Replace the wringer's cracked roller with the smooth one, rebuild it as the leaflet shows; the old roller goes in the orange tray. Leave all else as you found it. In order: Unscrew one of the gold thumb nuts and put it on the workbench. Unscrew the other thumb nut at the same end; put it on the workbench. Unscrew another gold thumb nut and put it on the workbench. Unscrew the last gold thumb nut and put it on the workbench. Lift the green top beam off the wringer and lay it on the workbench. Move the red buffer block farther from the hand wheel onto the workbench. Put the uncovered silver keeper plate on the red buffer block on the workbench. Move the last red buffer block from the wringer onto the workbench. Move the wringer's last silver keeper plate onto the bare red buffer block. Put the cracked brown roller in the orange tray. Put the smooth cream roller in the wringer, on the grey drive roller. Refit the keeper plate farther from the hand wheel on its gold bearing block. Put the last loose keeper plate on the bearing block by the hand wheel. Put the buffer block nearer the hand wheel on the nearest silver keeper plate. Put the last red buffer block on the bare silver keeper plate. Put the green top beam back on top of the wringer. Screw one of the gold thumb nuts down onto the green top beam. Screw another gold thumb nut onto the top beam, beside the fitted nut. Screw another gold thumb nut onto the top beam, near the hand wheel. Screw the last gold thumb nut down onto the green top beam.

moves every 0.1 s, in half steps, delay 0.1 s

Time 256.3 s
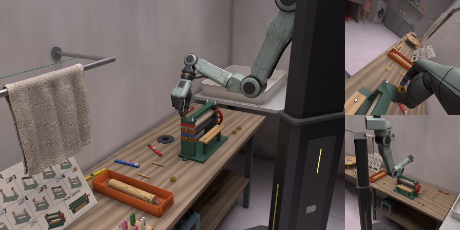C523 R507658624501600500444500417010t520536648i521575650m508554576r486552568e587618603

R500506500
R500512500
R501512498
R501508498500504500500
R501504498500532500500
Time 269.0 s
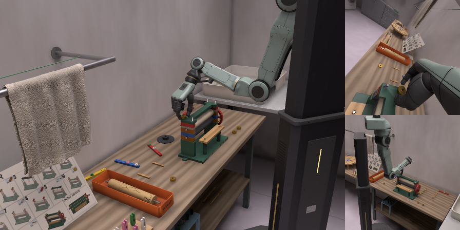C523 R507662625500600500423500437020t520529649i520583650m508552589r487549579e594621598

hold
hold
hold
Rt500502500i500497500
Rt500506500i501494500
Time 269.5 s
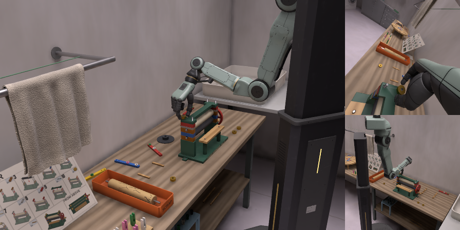C523 R507662624500600500423500437020t520529648i520583650m508552589r487549579e594621598

Rt500509500i501491500
Rt499504500i500495500
Rt500499500i500499500
Rt501510497i502489496m500500499r500500499
Rt502521493i503478492m500500496r500500496
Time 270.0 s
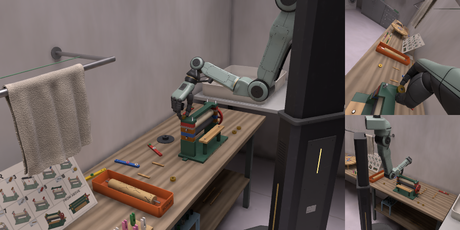C523 R507662624500600500423500437012t520534649i521578650m508552589r487549579e594621598

Rt503529490i505471489
R502498501500518500500m500500496r500500496
R500498500500550500500m500500496r500500497
R499498502502572501500t503524492i501476491m500500496r500500497
R499498502502574501500t505520493i500481493m500500496r500501497
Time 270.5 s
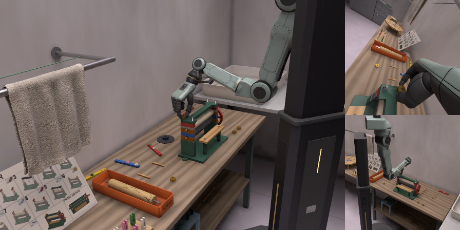C523 R507662624501600499410501457007t518537648i524574649m508553583r487549573e601623592

R499498504501570503500t506523493i501478492m500500496r500501497
R499498508501564503500t506525491i504475490m500500497r500501497
R501498509502540501500t506527490i504474489m500500497r500501497
R501498509502516501500m500501497
Rr500502498
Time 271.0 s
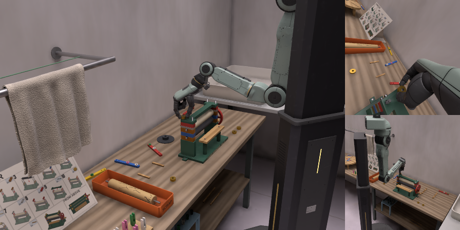C523 R506662623500600499400500506007t518538648i523574650m508553578r487550569e609624586

Rt507527490
Rt505520493i502480493
R503500510t501507498i500493498r500499501
Rt499500500i500501500
Rt500499500
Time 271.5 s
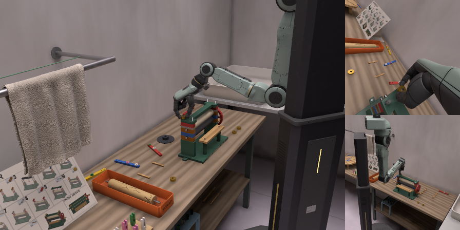C523 R506662624500600499400500508008t519537648i522575650m508554576r487552567e610624585

R502500507
R501500503t500499500i500498500
Rt499497500i500500499
Rt500492500i499505499m500499504r500499503
Rt501489500i498511499m500498508r500499506
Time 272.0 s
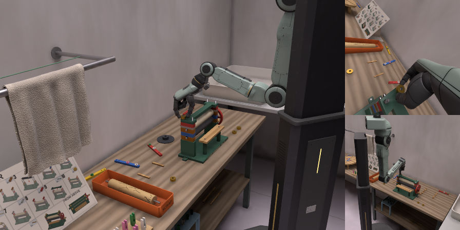C523 R507662625500600500400500508013t519535648i522579650m508554576r487551568e610624585

R500500500t501490501i498513500m500498509r500498508
R500496500i498507501m500500508r500499507
R500474500m500501506r500499505
R499452497500498500500i500499500
R495456484500494500500
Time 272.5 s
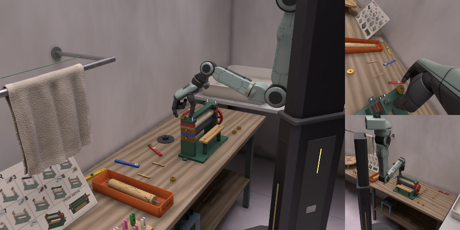C523 R507659624500600500400500508031t519522649i519592650m508552588r487549578e609624586

R490474463501490498500r500500501
R481492434501482498500
R474504409498472499500
R470518390498464499500
R468530385499458502500
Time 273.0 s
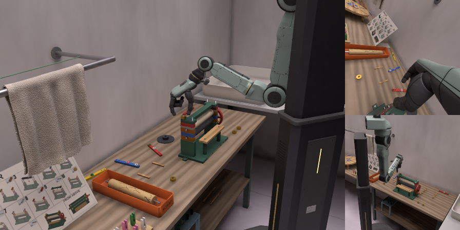C523 R502654608501600500400501490031t519522649i520591650m508552589r487548580e607624585

R467546387497454501500
R469562394497452501500
R474580404497452501500
R478594418497452501500
R482600437497454501500
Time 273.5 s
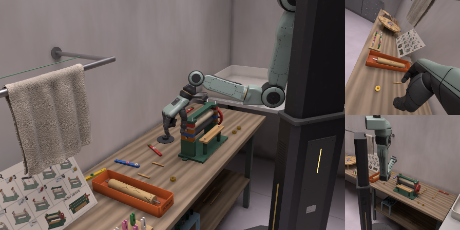C523 R495668581501600501412501453031t519522649i520591650m508552589r487548580e602624585

R487602453497458501500
R492600468497464501500
R495596479499470502500
R496592486499472502500
R499586491499476502500
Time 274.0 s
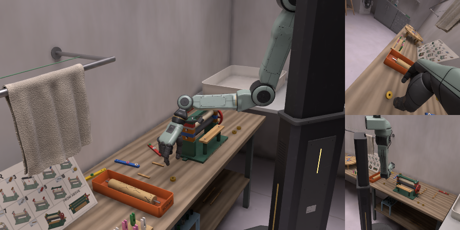C523 R491695569501600501435501424031t519522649i520591650m508552589r487548580e591621585

R499574496499482502500
R500544500
R501514503500498500500
hold
hold
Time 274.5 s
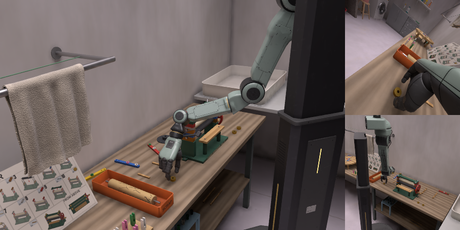C523 R491711568500600500446500416031t519522649i520591650m508552589r487548580e581619587

R500512500t500503500i499499500
R500524500t500505500i499496500
R500526500i500496500
R500522500t500501500i500499500
Rt501504499i501496500r500500499
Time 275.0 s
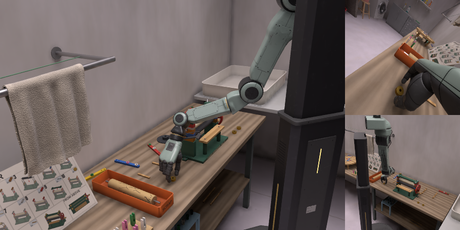C523 R491715568500600500446500416025t519526649i519588650m508552589r487548580e579618587

Rt500501500i500499500r500501500
R502500501t500501500i500499500r500500501
Rt500504499i500496499m500500499r500500499
R500500500t500501500i500499500m500500501r500499500
Rt500504500i500496500m500500501
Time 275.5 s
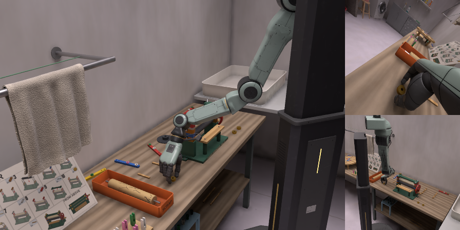C523 R491716568500600500446500416021t520529649i520586650m508552589r487549580e578618587

Rt500506501i501494501r500500501
Rt500504500i501490500
Rt500504500i500495500
Rt500504500i500495500
Rt500505499i500495499m500500499r500500499
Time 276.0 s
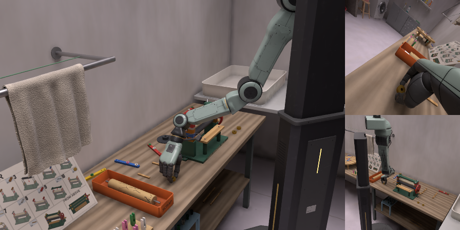C523 R491716568500600500446500416011t520535649i521577650m508552590r487548580e578618587

Rt501510497i502490497m500500496r500500496
R500494500t501515495i502485495
R500466500m500500496r500500496
R501434503t501515496i502485496m500500496r500500497
R504412506m500500496r500500497
